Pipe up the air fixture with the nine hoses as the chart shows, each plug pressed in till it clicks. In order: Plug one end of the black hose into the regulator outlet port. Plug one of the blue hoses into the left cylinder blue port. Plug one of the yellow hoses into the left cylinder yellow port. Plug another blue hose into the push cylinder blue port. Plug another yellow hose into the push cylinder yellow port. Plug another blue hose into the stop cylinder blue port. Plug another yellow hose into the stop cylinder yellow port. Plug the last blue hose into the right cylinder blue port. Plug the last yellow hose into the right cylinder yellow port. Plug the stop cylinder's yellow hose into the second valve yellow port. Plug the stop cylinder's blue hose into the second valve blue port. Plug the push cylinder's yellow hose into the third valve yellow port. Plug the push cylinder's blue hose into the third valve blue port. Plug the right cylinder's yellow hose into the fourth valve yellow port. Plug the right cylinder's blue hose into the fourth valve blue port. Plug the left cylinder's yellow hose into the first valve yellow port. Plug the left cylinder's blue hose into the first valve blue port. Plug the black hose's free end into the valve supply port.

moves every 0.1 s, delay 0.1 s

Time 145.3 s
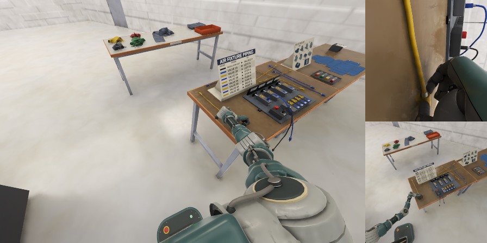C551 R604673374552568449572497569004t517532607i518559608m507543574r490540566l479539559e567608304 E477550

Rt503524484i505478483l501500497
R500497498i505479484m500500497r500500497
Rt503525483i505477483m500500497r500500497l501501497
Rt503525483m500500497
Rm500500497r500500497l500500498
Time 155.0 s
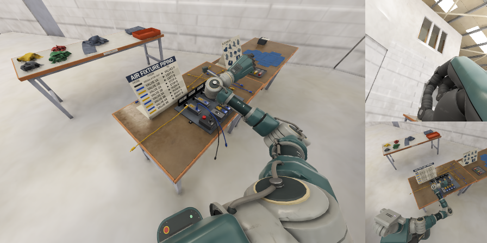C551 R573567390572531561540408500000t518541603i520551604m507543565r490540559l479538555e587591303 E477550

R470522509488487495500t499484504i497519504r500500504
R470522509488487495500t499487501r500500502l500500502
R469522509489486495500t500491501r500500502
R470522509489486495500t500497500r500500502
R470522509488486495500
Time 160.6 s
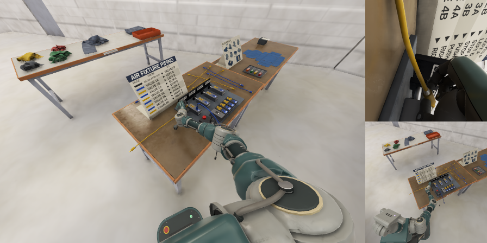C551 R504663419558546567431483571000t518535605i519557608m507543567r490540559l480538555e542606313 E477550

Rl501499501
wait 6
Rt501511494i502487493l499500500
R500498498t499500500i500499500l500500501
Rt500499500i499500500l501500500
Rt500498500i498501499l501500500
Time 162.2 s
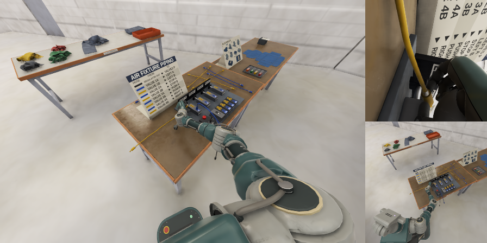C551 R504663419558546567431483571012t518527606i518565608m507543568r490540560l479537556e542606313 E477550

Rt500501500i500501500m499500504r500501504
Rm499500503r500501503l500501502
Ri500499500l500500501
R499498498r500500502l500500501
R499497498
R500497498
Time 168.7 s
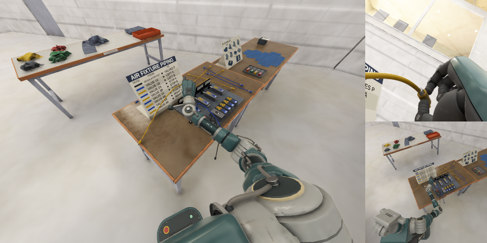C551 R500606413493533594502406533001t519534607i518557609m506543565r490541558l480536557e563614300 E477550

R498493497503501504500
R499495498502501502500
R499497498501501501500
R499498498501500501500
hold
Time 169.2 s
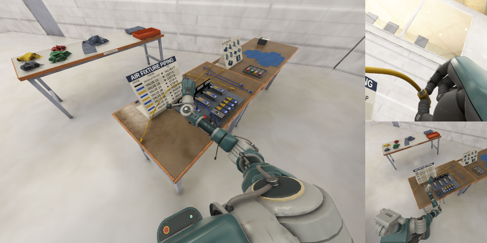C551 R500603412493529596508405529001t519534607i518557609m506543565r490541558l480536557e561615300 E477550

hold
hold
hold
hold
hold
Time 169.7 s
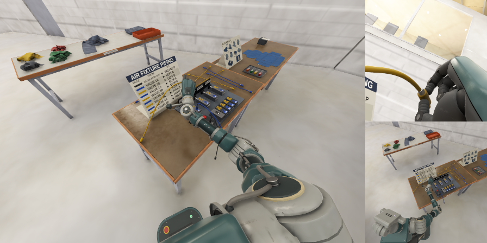C551 R499603412493528596508405529001t519534607i518557609m506543565r490541558l480536557e561615300 E477550

hold
hold
hold
hold
hold
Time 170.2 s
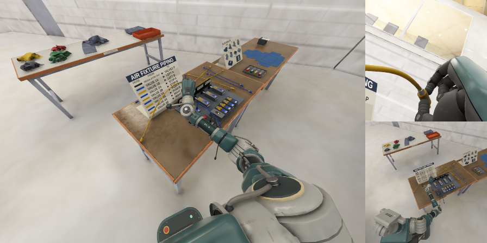C551 R499603412493528596508405529001t519534607i518557609m506543565r490541558l480536557e561615300 E477550

hold
R502501491498502499500
R506504483497504497500
R509507474496506496500
R511509469495508495500
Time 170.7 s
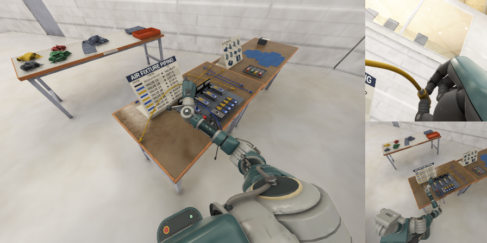C551 R502605408497532595507405532001t519534607i518557609m506543565r490541558l480536557e562616298 E477550

R513511464494510494500
R514513462493511494500e512508480
R514514461492511494500e512506480
R514515461492510493500
R513518464490509492500
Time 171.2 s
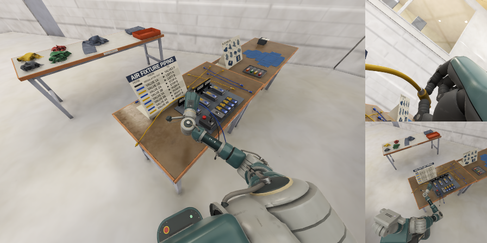C551 R510612388518543588504410543001t519534607i518557609m506543565r490541558l480536557e568621287 E477550

R512520468489508492500
R510521475487506493500
R508522481486504493500
R507523485486503493500
R506523486486503493500e504500497
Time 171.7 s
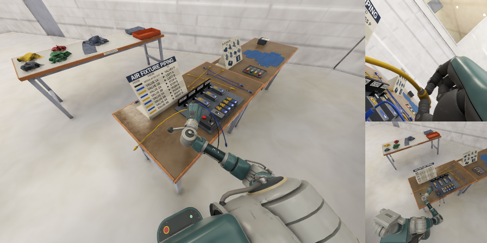C551 R517625374534558574497422562001t519534607i518557609m506543565r490541558l480536557e572624278 E477550

R505523486485503493500
R505523486485502493500
R505523486486502493500
R506523486486502493500
R506523486485502493500
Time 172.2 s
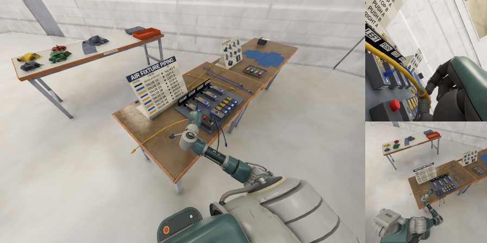C551 R521638367546570555490442581001t519534607i518557609m506543565r490541558l480536557e573624276 E477550

R506523487485502493500
R505524488485503494500e497501502
R504525489486503494500
R502526491486502494500
R501528492485502494500
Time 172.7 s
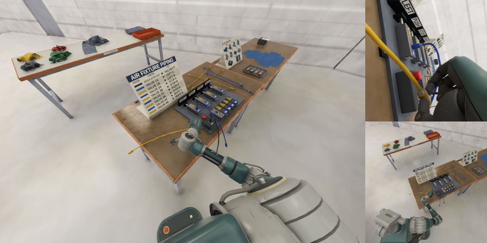C551 R524652360557575533488468594001t519534607i518558609m506543565r490541558l480536557e571625276 E477550

R500528493485502494500
R500529493485502494500
R500527494487502495500
R500523495490501495500
R500517496494500496500
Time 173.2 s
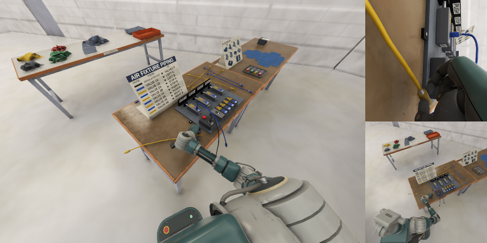C551 R525667356566574511489495599001t519534607i518558609m506543565r490541558l480536557e564627277 E477550

R500511498497500498500
R499506499498500499500
R499504499
R499503499
hold
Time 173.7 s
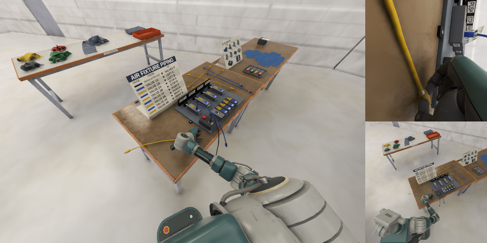C551 R525672356569572507489500599001t519534607i518558609m506543565r490541558l480536557e561628278 E477550

hold
R499501499500500499500
hold
Rt502520487i505480486l500500501
Rt501508496i502491496l500500501
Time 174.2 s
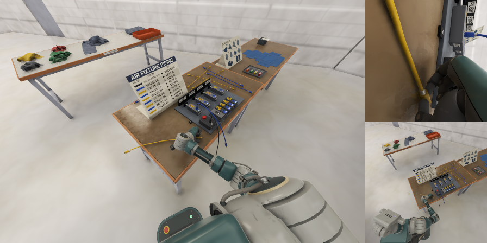C551 R525672356569572507489500599001t519534607i518558609m506543565r490541558l480536557e561628278 E477550

Rt500499500i500501500l501500500
Rl501500500
Rt500498500i499502500
R500500498t501497500i500502500
Rt500495499i499506499m500500501r500500501
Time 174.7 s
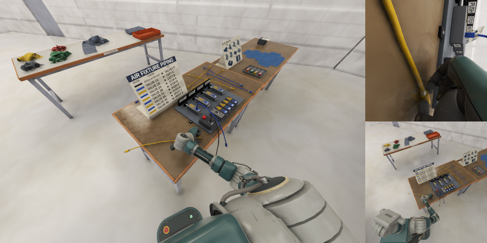C551 R525672356569572507489500599004t518532607i518560609m506543565r490541558l480536557e561628278 E477550

Rt499491501i499510499m500500505r500500502l500501501
Rt499495500i499507499m500500506r500501504l500501500
Rt499499500m500500506r500500504l500501500
Rm500500505r500500504l500501500
hold
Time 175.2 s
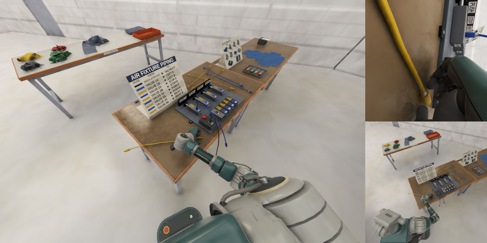C551 R525673356569572507489500599015t517525607i517569608m506543571r490541562l479537557e561628278 E477550

Rm500501502r500500502l500501501
R498499499501502499500r500500502
R497499499502504498500
R496500499502505498500r500499501l500501501
R496500498502505498500
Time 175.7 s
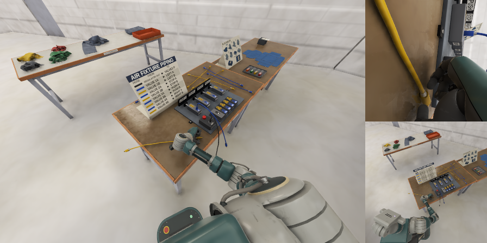C551 R525672356571570506493499600015t517526607i517569608m506544574r490541565l479538558e559629278 E477550

hold
R499499499501501499500
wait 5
R499500499
hold
R500500499
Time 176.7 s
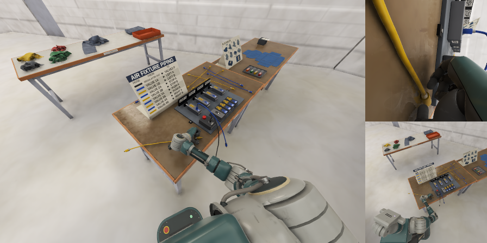C551 R524673356572569504497497600015t517526607i517569608m506544574r490540566l479539559e556629279 E477550

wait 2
R501501499
R501503500
R501504500e501498503
R500504500
R500504499i500499500
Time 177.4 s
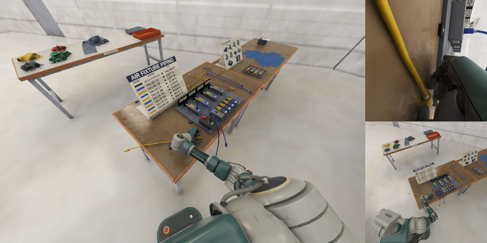C551 R524674356572569504497497600015t516526606i517569608m506544574r490540566l479539559e556629280 E477550

hold
Rt502500501
Rt503500501
Rt502502501i500497500
Rt502504500i501495500
R500503498499500500500
Rt502504500i501495500
Ri501495500
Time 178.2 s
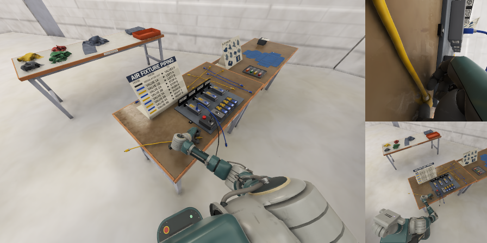C551 R525674357572569504497497600011t516529606i517566608m506544574r490540566l479539559e556629280 E477550

hold
Rt501502500i500495500
Rt501502500i500495500
Rt501503500
Ri501495500
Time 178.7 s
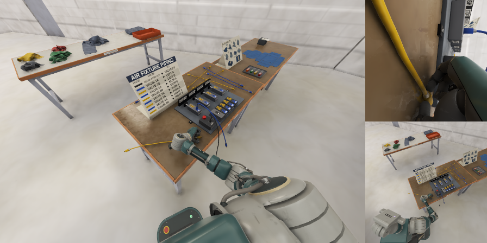C551 R525673357572569504497497600006t517532606i518562608m506544574r490540566l479539559e556629280 E477550

R500503497t501503501
R500502497t501499501i500499500
Rt502508496i502491495m500500498r500500499l500500499
Rt503517490i504483489m500500497r500500497l500500498
Rt504523485i505478484m500500497l501500497
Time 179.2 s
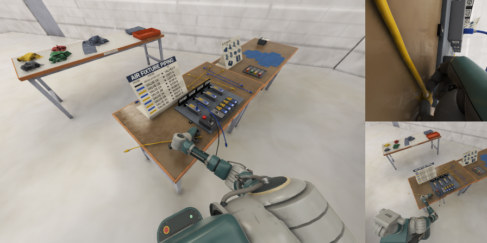C551 R525673357572569504497497600003t517534606i518560608m506544574r490540565l479539559e556629280 E477550

Rt503522486m500500497r500500497
Rt503523486i505477484m500500497r500500497l501501497
Rm500500497
Rm500500497r500500498l502497502
Rl502497502
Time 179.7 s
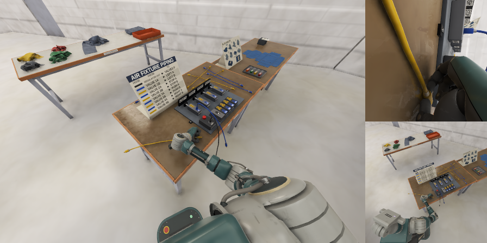C551 R525673357572569504497497600002t517535606i518560608m506544568r491540561l479540555e556629280 E477550

hold
Rl501499501
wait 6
R499493497498497500500
R499482497498495502500
R499471498503495504500
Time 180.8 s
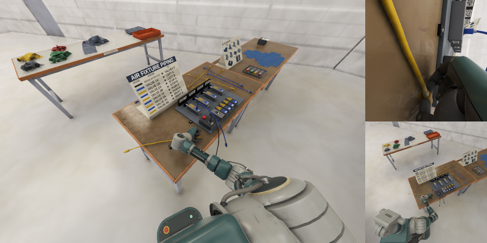C551 R524672356572569505495498600002t518535606i519560608m506544567r491540560l481536557e557629280 E477550

R497465498508497505500
R495464498512499505500
R494468498514500505500
R494471498516501505500e508498498
R495472498516501505500
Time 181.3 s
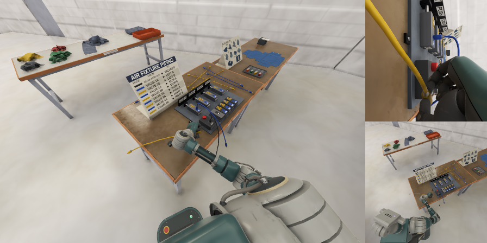C551 R523656356565574519491482598002t518535606i519560608m506544567r491540560l481536557e564627278 E477550

R495472498516501505500
R494472498516502505500
R494473498516502505500
R494474498516502504500
R494475498517502503500
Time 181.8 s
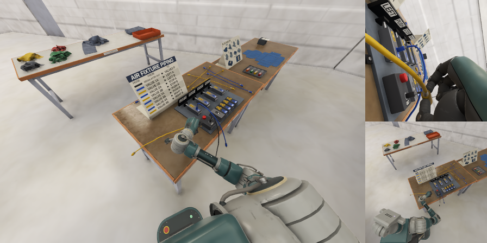C551 R520641357558572539497454589002t517535606i519560608m506544567r491540560l481536557e566627276 E477550

R494477497517502503500
R495478497517503503500e498500502
R495478498517503502500
R494478499517503501500
R494478498517503502500
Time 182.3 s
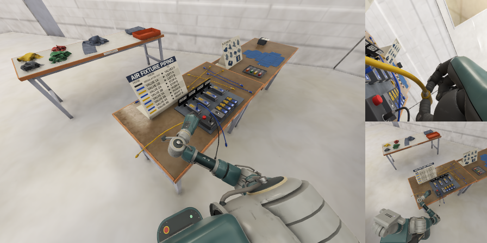C551 R517628357556560557505429570002t517535606i519560608m506544567r491540560l481536557e564628277 E477550

R495478497516503502500
R495478497516503502500
R494478498517503502500e490503501
R494478498517503501500e487505497
R494477498517503501500
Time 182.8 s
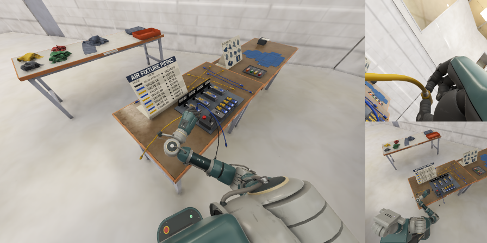C551 R514615357557542570512411544002t517535606i519560608m506544567r491540560l481536557e559629278 E477550

R494475498516502502500
R492467499515501504500
R489459499513499506500
R487455499509497507500
R486453499506495508500
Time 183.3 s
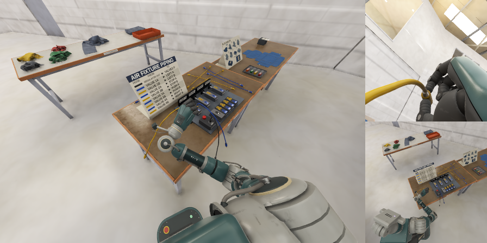C551 R511598357557525578519403517002t517535606i519560608m506544567r491540560l481536557e553629281 E477550

R486453499504494508500e484494519
R486453499504494508500e482492520
R482455497503493508500e478492518
R477458494503491507500
R470467487502488506500
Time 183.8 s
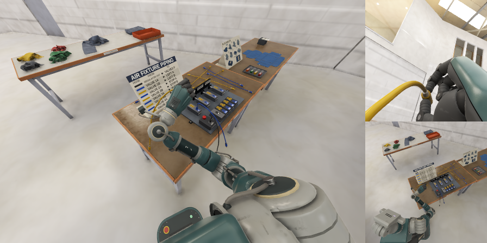C551 R502574357545527585532406513002t517535606i519560608m506544567r491540560l481536557e542626290 E477550

R465477482500486506500e476497506
R461485478499484505500e480496507
R460490477499484504500e481497503
R460492477499484503500e479500497
R459493477499484503500e477500495
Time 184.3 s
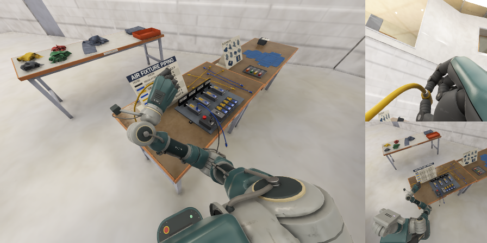C551 R483562348518530593537410522002t517535606i519560608m506544567r491540560l481536557e529624294 E477550

R459493476499484504500e477500495
R459493477498484504500e478499495
R459493477498483503500e478498494
R460493477499484503500e479498494
R463493479499485504500e482495500
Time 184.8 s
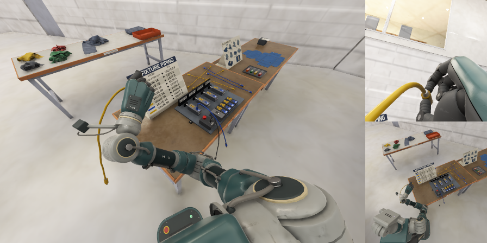C551 R460558336488533594534413535002t517535606i519560608m506544567r491540560l481536557e517623291 E477550

R467494481498486503500e487488511
R472495484498489502500e492486516
R477496487499491502500e492489511
R482497489499492502500e495491510
R487497491500494501500e497490512
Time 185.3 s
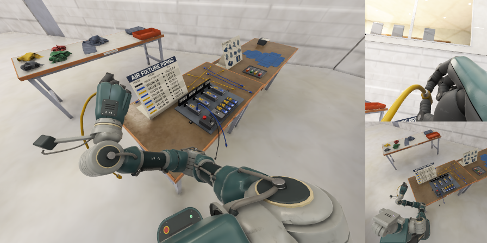C551 R443556327466534588529415544002t517535606i519560608m506544567r491540560l481536557e509618295 E477550

R492498494500497501500e498492509
R495499496499498501500
R497499497
hold
hold
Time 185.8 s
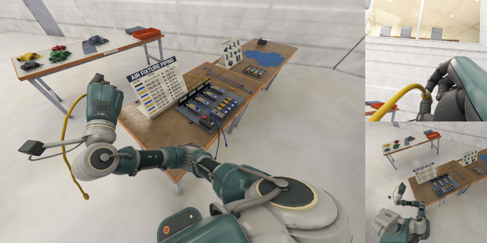C551 R438555324460534585527416547002t517535606i519560608m506544567r491540560l481536557e508615298 E477550

hold
hold
hold
hold
hold
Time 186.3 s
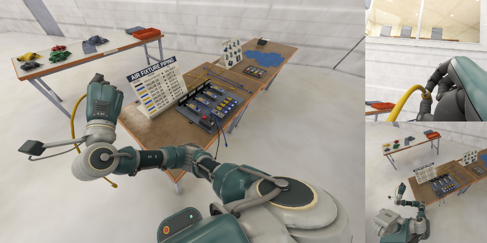C551 R438555324459534585527416547002t517535606i519560608m506544567r491540560l481536557e508615298 E477550

hold
B500498501
B499494503
B498490506
B498487508
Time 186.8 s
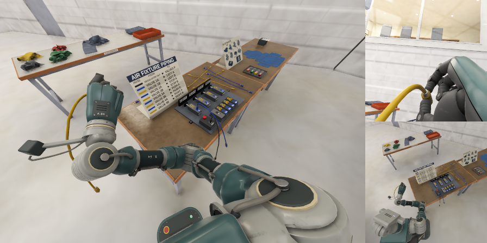C551 R438555325460534585527416547002t517535606i519560608m506544567r491540560l481536557e509615298 E477550

B498484509
B497480511
B496477513
B496474515
B496471517
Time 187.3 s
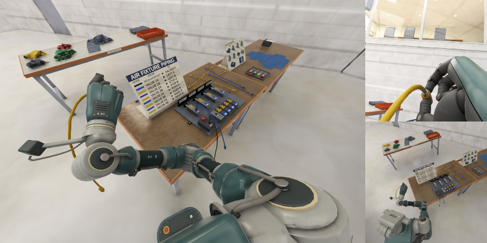C551 R438555324460534585527416547002t517535606i519560608m506544567r491540560l481536557e508615298 E477550

B496468519
B495465520
B495463521
B494460523
B494457525
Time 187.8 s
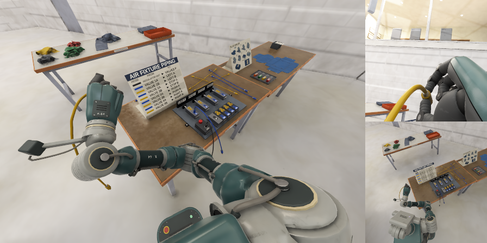C551 R438555325460534585527416547002t517535606i519560608m506544567r491540560l481536557e508615298 E477550

B494454527
B494452528
B494450529
B493448530
B493446531
